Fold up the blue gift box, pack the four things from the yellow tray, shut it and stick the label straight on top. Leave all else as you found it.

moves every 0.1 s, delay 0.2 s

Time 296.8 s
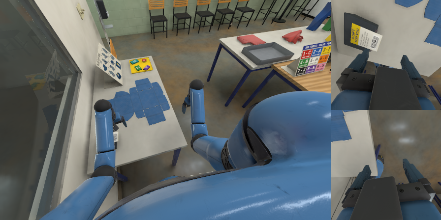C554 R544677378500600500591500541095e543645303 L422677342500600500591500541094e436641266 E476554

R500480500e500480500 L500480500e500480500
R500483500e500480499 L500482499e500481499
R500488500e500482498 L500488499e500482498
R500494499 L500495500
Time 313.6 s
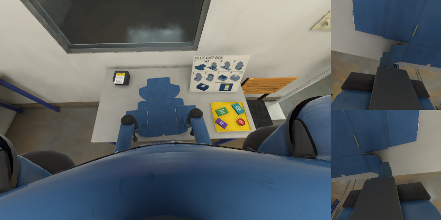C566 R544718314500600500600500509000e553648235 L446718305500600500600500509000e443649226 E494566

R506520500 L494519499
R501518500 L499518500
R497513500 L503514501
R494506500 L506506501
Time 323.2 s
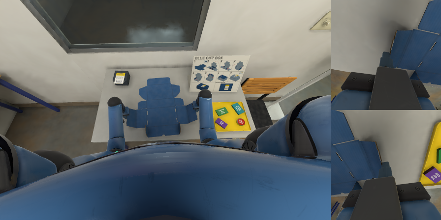C566 R558715345501600501600499509000e552649266 L426715333499600500600501509000e441649255 E494566

R475497497 L525497502
R476498497 L524498502
R485499498 L515499501
hold
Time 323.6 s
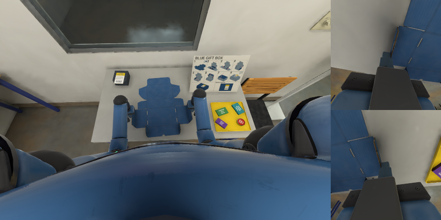C566 R547713344500600500600500509000e550649264 L437713333500600500600500509000e443649254 E494566

hold
hold
hold
R514499501 L486499498
R529497503 L471497498
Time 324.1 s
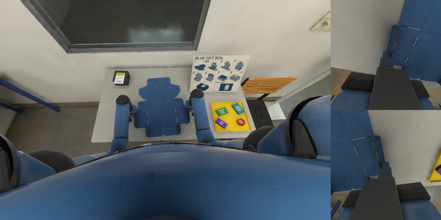C566 R546713344500600500600500509000e550649264 L438713334500600500600500509000e443649254 E494566

R536496508 L463496500
R535496514 L463496507
R522498526 L474498522
R505500539 L488500537
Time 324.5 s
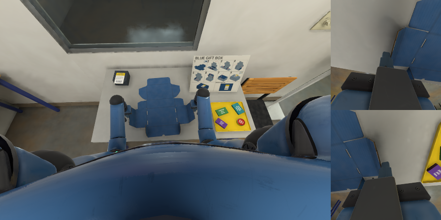C566 R559712346499600500600501509000e552649268 L425712334500600500600500509000e440649257 E494566

R488502544 L503503545
R477505541 L514505545
R470509529 L523509535
R468513516 L528513523
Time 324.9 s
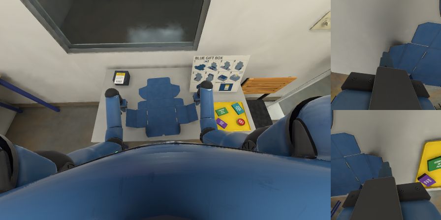C566 R558712362500600500600500509000e553644285 L422713350500600499600500509000e438644274 E494566

R469515506 L530515511
R473514500 L527514504
R484509498 L516509501
R495503499
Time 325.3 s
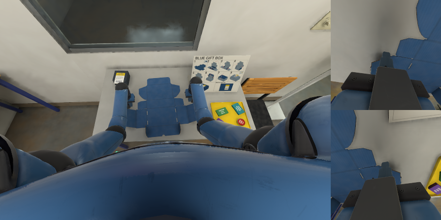C566 R545719369500600500600500509000e548641292 L435719359500600499600500509000e441641282 E494566

hold
hold
hold
L500499500
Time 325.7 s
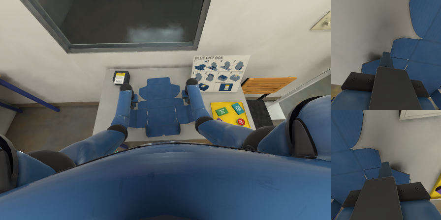C566 R542720369500600500600500509000e548641291 L437720359500600500600500509000e441641282 E494566

R500499499
R500499499 L500499499
R500499499 L500499499
hold
hold
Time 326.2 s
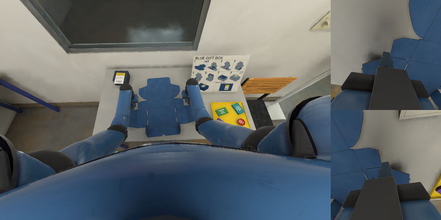C566 R543720368500600500600500509000e548642291 L437720359500600500600500509000e441641282 E494566

hold
R499511499 L501511500
R497521499 L503521500
R497522499 L503521500
R498517500 L502516501501501500500
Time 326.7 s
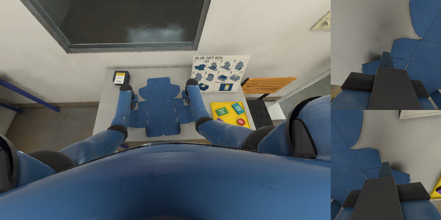C566 R542723368500600500600500509000e548641293 L437723359500600500600500509000e441640284 E494566

R498509500 L502510500
R497503500 L503503500
R495503499 L505503500
R493503499 L508503500
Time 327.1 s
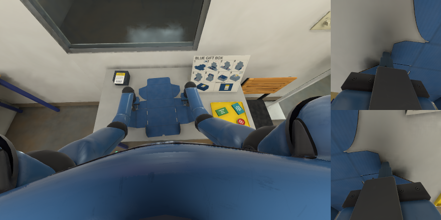C566 R541729369500600500600500509000e547640295 L438729360500600501600500509000e442639286 E494566

R495502500 L507502500
R495501500 L506501500
R495498500500500501500 L505498500
R495495500 L506495500
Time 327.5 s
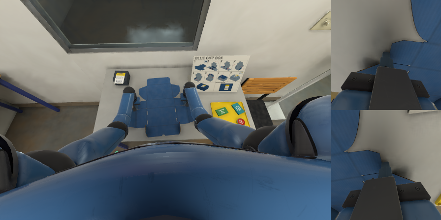C566 R540729368501600500600499509000e547640295 L439729359499600500600501508000e442639285 E494566

R495491499 L506491501
R494489499 L506489500
R492488499 L507488500
R492487499 L508487500
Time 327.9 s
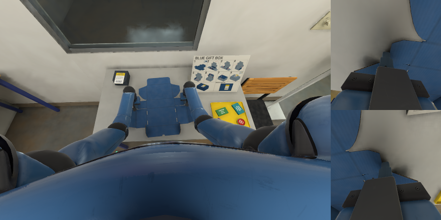C566 R540726368501600500600499509000e547641292 L439726359499600500600501509000e442640283 E494566

R490487498 L510487501
R489488498 L512488501
R487490498 L513489501
R488492498 L512491501
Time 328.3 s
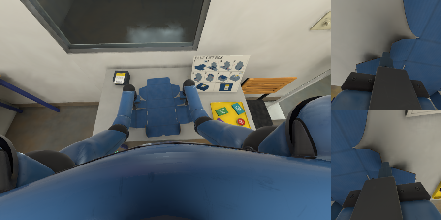C566 R538720368502600501600498509000e546642291 L441720359498600500600501509000e443641282 E494566

R496497499 L504497500
R506504500 L494503499
R513509501 L487509499
R515512502 L485512499
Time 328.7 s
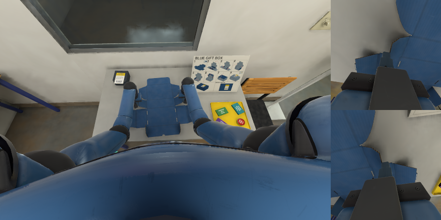C566 R536717368501600500600499509000e546642290 L443717360499600500600501509000e443642281 E494566

R511516501 L489516498
R506519500 L494519498
R501518500 L499518500
R497514500 L503513501
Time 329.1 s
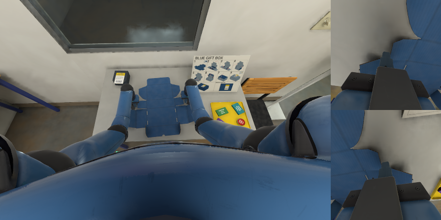C566 R542723368500600500600500509000e548641292 L438723359500600500600500509000e441641283 E494566

R494506500 L507506501
R492498499 L508499500
R491488498 L509488500
R489481498 L510481500
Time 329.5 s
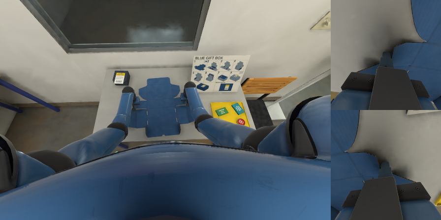C566 R540728368500600500600500509000e547640293 L440728359500600500600500508000e442640284 E494566

R488481498 L512482500
R487485498 L513485500
R485487498 L515487501
R483488498 L517488501
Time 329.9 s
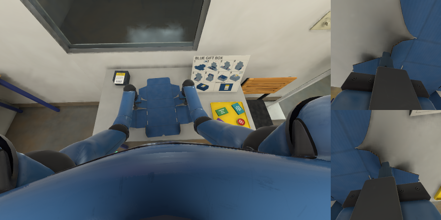C566 R536720368500600500600500509000e546642291 L443721360500600501600500509000e444641282 E494566

R481490498 L519489502
R479492498 L521492502
R477495498 L523494502
R477497498 L523497502
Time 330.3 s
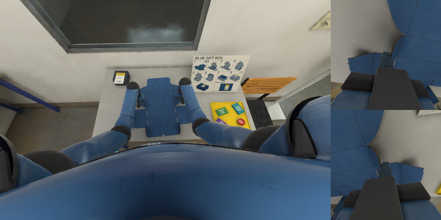C566 R529715367500600500600500509000e543642290 L451715360500600501600500509000e446641282 E494566

R478501498 L522502502
R479505498 L521506502
R480509498 L519509502
R482513498 L518512502
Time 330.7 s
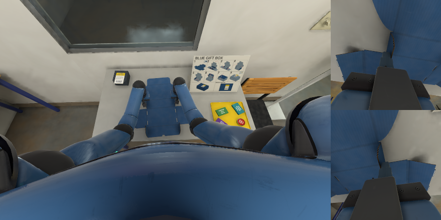C566 R519715366500600500600500509000e540641291 L461715361500600500600500509000e450640284 E494566

R485516498 L515515501
R488518499 L511517501
R494519499 L506519500
R498517500 L502518500
